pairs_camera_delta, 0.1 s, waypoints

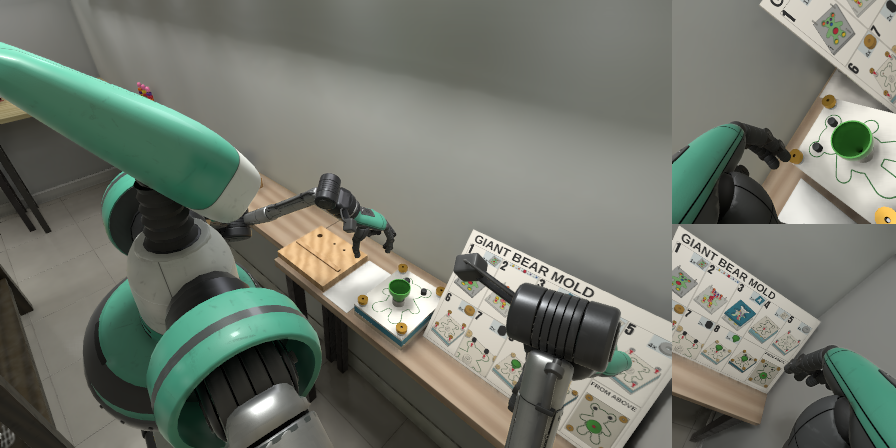R 263 191 466, 3 80 60, 83 -35 43, 96, tips 15 -12 123, 21 106 124, 4 106 125, -13 107 122, -28 104 102. L 93 67 960, 4 78 63, -96 20 -19, 64, tips 15 -7 125, 23 -86 126, 6 -87 126, -10 -40 66, -21 -39 59. Base. Camera 810, -3 -80 -60

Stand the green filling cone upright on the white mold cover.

R: position x=+0 y=+0 z=+0 rotation rx=+0.0 ry=+0.0 rz=-0.1 | L: position x=-8 y=-5 z=+7 rotation rx=-1.8 ry=-1.9 rz=-1.2 grip=+1 thumb thumb_x=+0 thumb_y=+0 thumb_z=+0 middle middle_x=+0 middle_y=+0 middle_z=+0 ring ring_x=+0 ring_y=+0 ring_z=+0 little little_x=+1 little_y=+0 little_z=+0 | base forward=+0 left=+0 turn_left=+0.0
